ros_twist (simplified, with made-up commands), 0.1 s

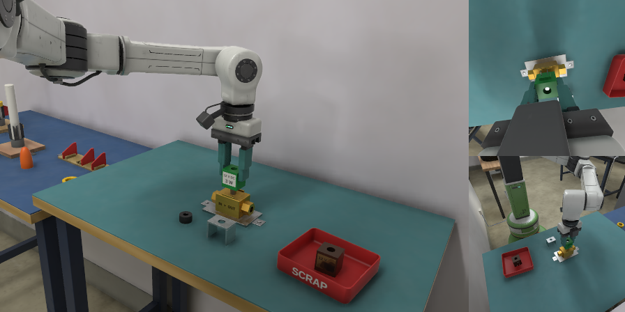R 859 55 103, 1 0 -100, 4 -100 0, 39. Camera 183 -419 460, 76 54 -36, 59 -81 5

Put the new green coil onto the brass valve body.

twist: {linear: {x: 0.001, y: 0.003, z: -0.048}, angular: {x: 0.00, y: 0.00, z: 0.00}}
gripper: {position: 0.033}
